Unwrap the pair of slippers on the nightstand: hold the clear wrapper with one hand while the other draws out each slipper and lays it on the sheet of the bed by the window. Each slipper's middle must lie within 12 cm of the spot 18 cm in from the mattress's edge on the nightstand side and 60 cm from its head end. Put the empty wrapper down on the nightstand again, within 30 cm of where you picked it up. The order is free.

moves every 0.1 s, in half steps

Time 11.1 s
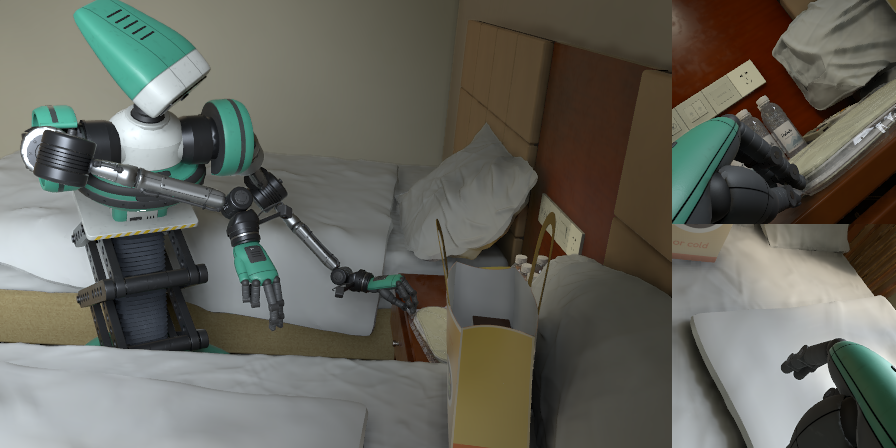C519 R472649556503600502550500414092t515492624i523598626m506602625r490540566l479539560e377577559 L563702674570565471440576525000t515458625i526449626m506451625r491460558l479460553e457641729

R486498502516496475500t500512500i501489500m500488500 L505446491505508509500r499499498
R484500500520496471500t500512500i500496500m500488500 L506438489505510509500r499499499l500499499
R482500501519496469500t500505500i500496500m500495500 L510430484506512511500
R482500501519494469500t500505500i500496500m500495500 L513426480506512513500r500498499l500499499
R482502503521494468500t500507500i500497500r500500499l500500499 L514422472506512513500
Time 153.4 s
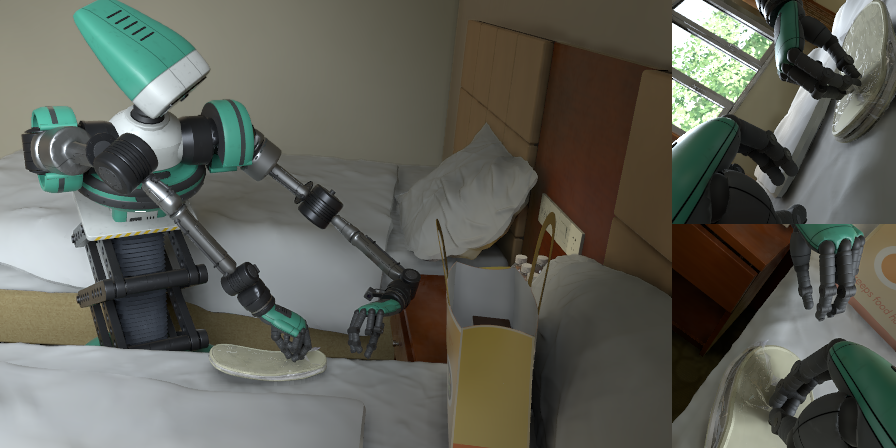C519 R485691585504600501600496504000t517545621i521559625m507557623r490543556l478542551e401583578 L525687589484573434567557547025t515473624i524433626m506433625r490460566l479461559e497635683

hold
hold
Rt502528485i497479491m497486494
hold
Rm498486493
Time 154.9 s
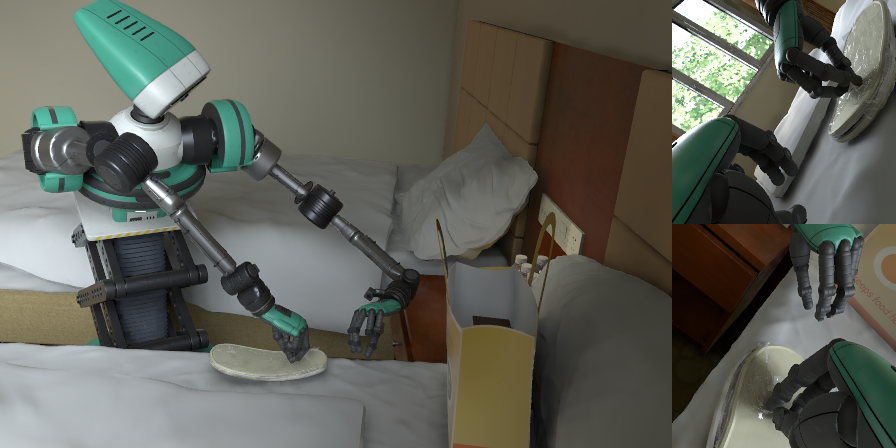C519 R485690584504600500600496504000t515548621i525554625m502551622r490543556l478542551e401583578 L525687589484573434567557547025t515473624i524433626m506433625r490460566l479461559e497635683

R496492503499500496500e475516468
R495490497498504490500m503492495e441548432
R495490483496508485500i492483492e419578420
R496492474495512479500t503527484i491483492m501491495e413594433
R494496475494512477500i493480491e418596452
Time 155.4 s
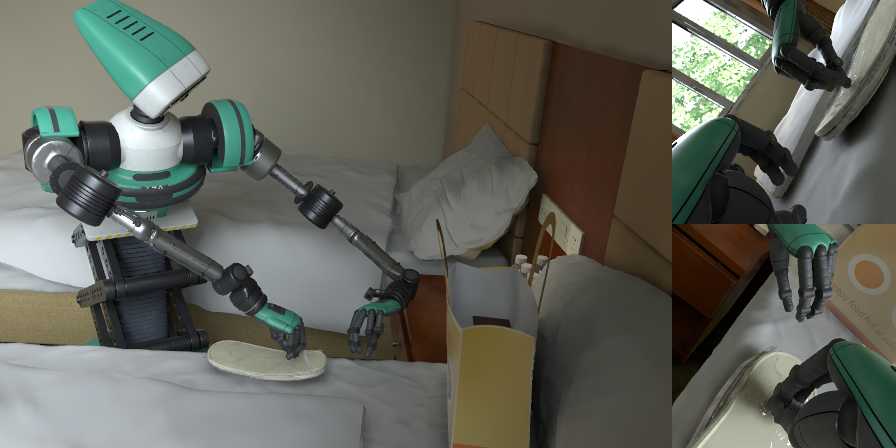C519 R484689581515599497599485498000t518554619i524556626m506544619r490543556l478542551e387596564 L525687589484573434567557547025t515473624i524433626m506433625r490460566l479461559e497635683

R494496477495512479500i497477489e427588473
R495496483496508485500i493479490e449564488
hold
Rm500497499
R502500502
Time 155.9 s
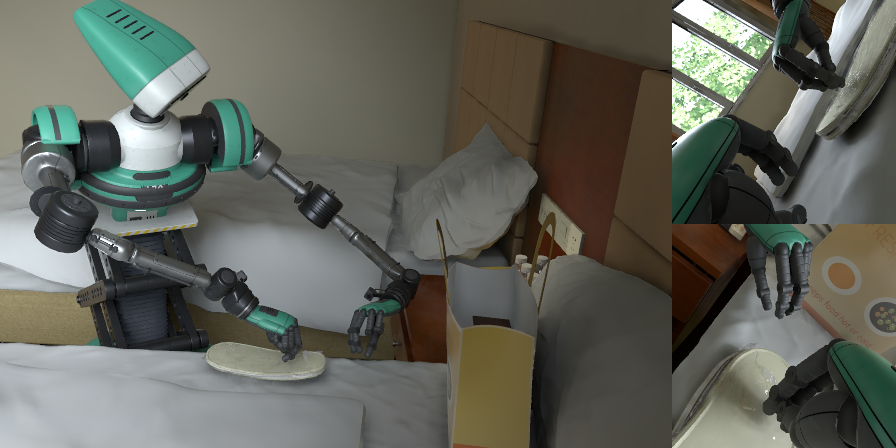C519 R484688578524597493597476494000t516556618i525550624m505543618r490543556l478542551e376609561 L525687589484573434567557547025t515473624i524433626m506433625r490460566l479461559e497635683

Ri494484492
Rt504519488r500501499
Rt502512493i497489496m500500502r500501498l500501498
Rt501505497i499492498m500505505r500501498
Rt500497500i500496500m499508506r500501498
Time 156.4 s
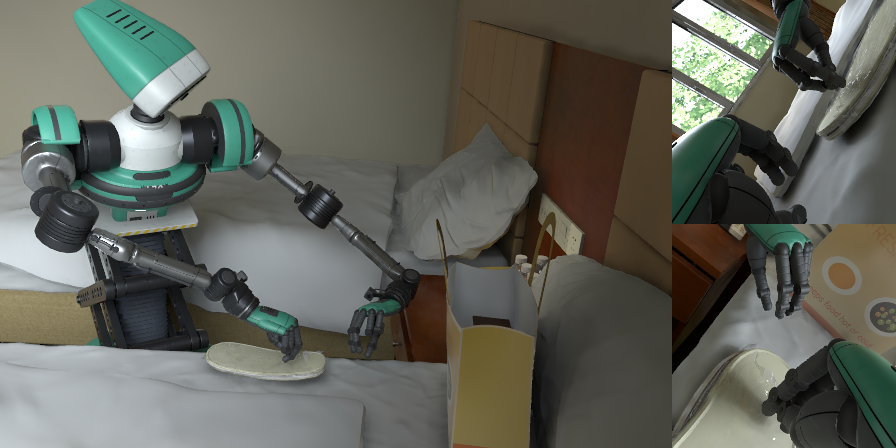C519 R484688578524597494597476494000t516556618i526550625m505543619r490544554l478543549e376609561 L525687589484573434567557547025t515473624i524433626m506433625r490460566l479461559e497635683

Rt498489503i499501501m500510507r500501498l500501499
R500500500500498500500t497490503m499511507r500500501l500499502 L494496499506500499500t500505500i500495500m500495500
R500502500500496500500t497491503i500499500r500499503l501498503 L483492497516498500500t500506500
R500502500500494500500i500499500r500498505l501498504e496506501 L475486496526498498500
R498504500500492500500t497491502r500498504l501499503e494510499 L467482495532496499500m500498500
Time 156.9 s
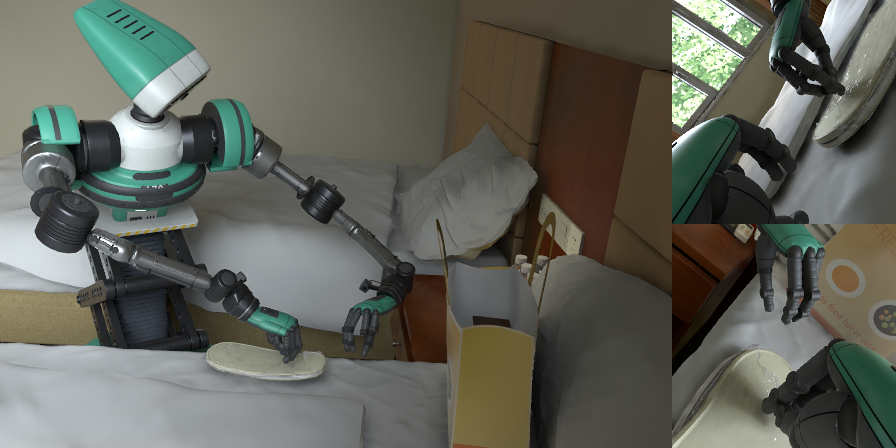C519 R484689578524597494597476497000t516553619i526551626m505542619r490542558l478541552e376609561 L522686588485582444567550555035t515478624i524428626m506428625r490460566l479461560e498633686

R498504498500492500500t496491502r500499503l501499503e496506499 L465482493532496499500
R500504498500490500500t496491502i500501500e498502500 L463486494532496499500
R500504500500490498500 L464490491531496501500
R500504500500492498500t498504498i498494498m499506504r500500501 L464496491527498502500
Rt500516491i496487495m499500500r500500499 L466504491523498505500
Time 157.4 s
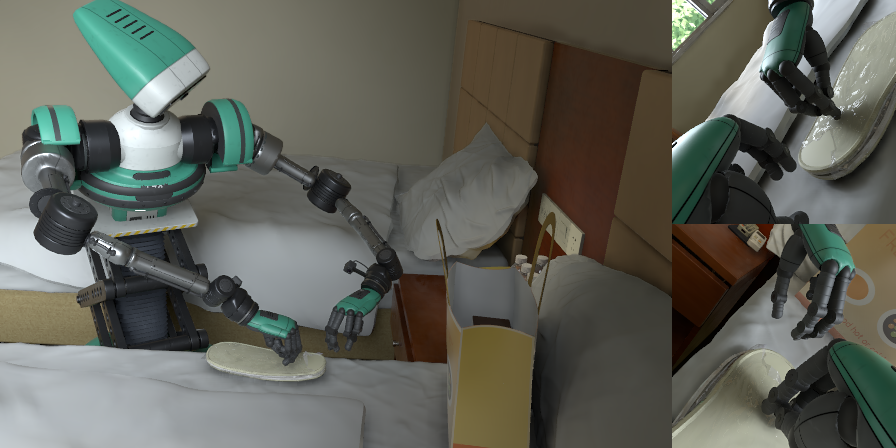C519 R484690578525597496597475505000t516553617i526550625m505542619r490542560l479540554e376610561 L512684587486594468564533569036t515479624i524428626m506428625r490460566l479461560e502626689

R500500500500498500500t502523486i494484492m499496497r500501498l500501498 L468506489519496505500
Rt503521488m500496497r500501497 L468506491517496503500
Rt503517490i496488493l500501498 L472506492516498501500
Rt504519489i499486493m500500502r500501498l500501498 L481504495512500502500
Rt505520488m500501502 L490502498
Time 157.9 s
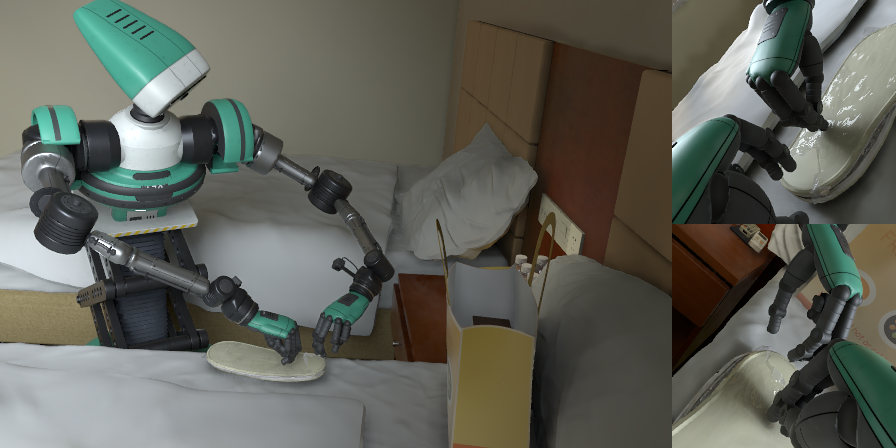C519 R484690578525597496597475505000t513556617i520546624m505539616r490543557l478542551e376609561 L506686585484597480562526574036t515479624i524428626m506428625r490460566l479461560e503625686

Rt505520488i499487493
Rt507519489i498486492m500500501
hold
Rt506516490i497488493r499500499
Rt505513492i496490495
L500498500
hold
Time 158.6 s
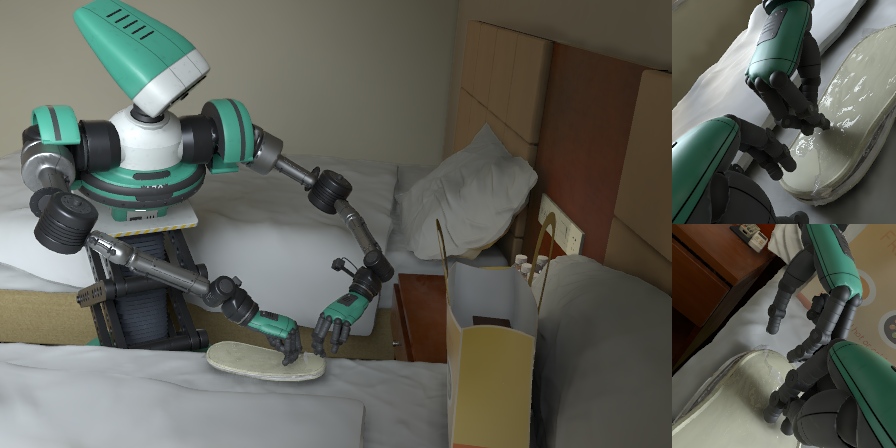C519 R484690578525597496597475505000t514564614i523544622m504541618r489543556l478542551e376609561 L505686585483597480562526574036t515479624i524428626m506428625r490460566l479461560e503625686

L498504498
Ri496491495 L495512497
L493518495
L493518495
Ri497490494 L493516497
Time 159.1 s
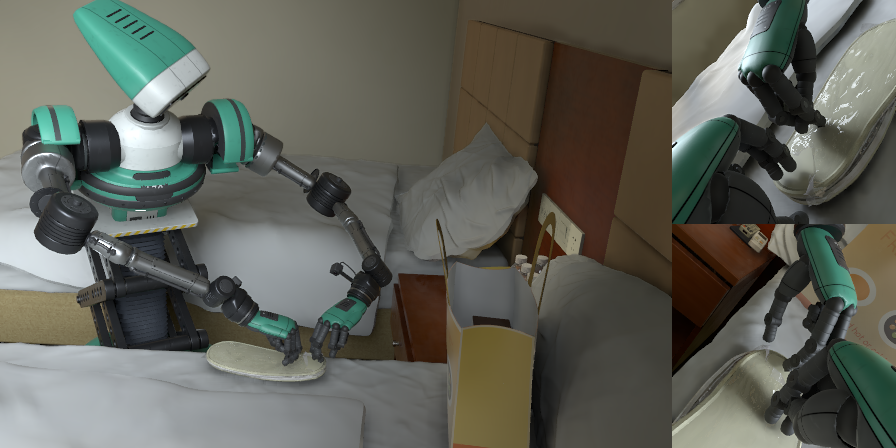C519 R484690578525597496597475505000t513565614i522544622m504541618r489543556l478542551e376609561 L504689584483597480562526574036t515479624i524428626m506428625r490460566l479461560e502627685

L498514498
L500510500
L500508500
Ri497491495 L498504500
hold
